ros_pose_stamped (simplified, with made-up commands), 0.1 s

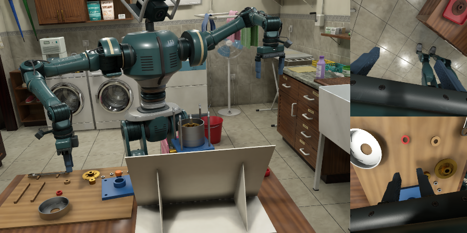R 365 -475 939, 0 0 -100, -98 19 0, 32. L 395 406 1168, 0 0 -100, 0 -100 0, 110. Base. Camera 1474 -508 1463, -87 37 -33, 41 91 -6
right_pose: {position: {x: 0.3653, y: -0.4751, z: 0.9387}, orientation: {x: -0.636, y: 0.771, z: 0.000, w: 0.002}}
right_gripper: {position: 0.0317}
left_pose: {position: {x: 0.3951, y: 0.4057, z: 1.1680}, orientation: {x: 1.000, y: 0.000, z: 0.000, w: 0.001}}
left_gripper: {position: 0.1100}
base: {forward: 0.0000, left: 0.0000, turn_left: 0.000}

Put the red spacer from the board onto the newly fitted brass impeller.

right_pose: {position: {x: 0.3555, y: -0.5120, z: 0.9077}, orientation: {x: -0.633, y: 0.774, z: 0.000, w: 0.002}}
left_pose: {position: {x: 0.3950, y: 0.4055, z: 1.1682}, orientation: {x: 1.000, y: 0.000, z: 0.000, w: 0.001}}
base: {forward: 0.0002, left: 0.0001, turn_left: 0.000}
